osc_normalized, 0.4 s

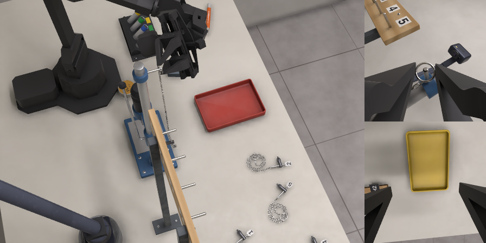R 394 -468 121, -4 5 -100, 2 100 5, 66. L 231 162 416, -60 -71 37, -14 55 83, 19. Camera 115 -430 1280, 12 47 -88, 95 -30 -3

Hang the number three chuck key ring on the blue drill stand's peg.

[0.000, 0.000, 0.000, 0.000, 0.000, 0.000, -1.00, -0.052, -0.005, -0.019, 0.004, 0.004, 0.000, 0.48]
